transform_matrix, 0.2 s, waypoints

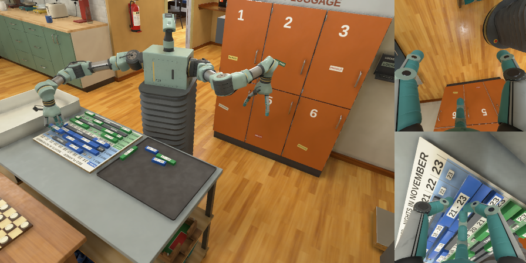R 438 -561 59, -1 0 -100, -94 33 0, 16, tips 0 -23 147, 6 11 142, -7 11 142. L 182 580 256, 0 0 -100, 0 -100 0, 142, tips 0 82 147, 71 -41 147, -71 -41 147. Base. Camera 1464 462 904, -81 -14 -56, -21 98 6
right matrix: -0.329 -0.944 -0.005 0.438 -0.944 0.330 -0.004 -0.561 0.005 0.004 -1.000 0.059; gripper: 0.016; thumb: 0.000 -0.023 0.147; index: 0.006 0.011 0.142; middle: -0.007 0.011 0.142
left matrix: 1.000 0.000 -0.002 0.182 0.000 -1.000 -0.001 0.580 -0.002 0.001 -1.000 0.256; gripper: 0.142; thumb: 0.000 0.082 0.147; index: 0.071 -0.041 0.147; middle: -0.071 -0.041 0.147
base: 0.000 0.000 0.000

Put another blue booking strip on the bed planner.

right matrix: -0.321 -0.947 0.006 0.438 -0.947 0.321 -0.002 -0.561 0.000 -0.006 -1.000 0.056; gripper: 0.001; thumb: 0.000 0.000 0.135; index: -0.006 -0.004 0.131; middle: 0.004 -0.003 0.132
left matrix: 1.000 0.000 -0.002 0.182 0.000 -1.000 -0.001 0.580 -0.002 0.001 -1.000 0.257
